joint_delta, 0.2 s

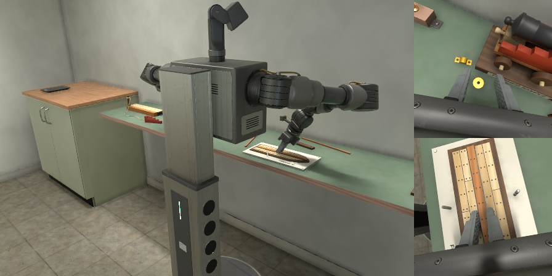R joints 81 28 -106 115 -44 -10 -105, 417 -41 34, -4 51 -86, 100 7 0, 14. L joints 76 80 -113 57 -12 14 -80, 508 817 55, 66 17 -73, 26 -97 0, 42. Torso joints 745. Base. Camera -844 -924 651, 63 70 -34, 74 -68 -4

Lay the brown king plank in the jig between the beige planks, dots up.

R500500500500500500500514 B500500500
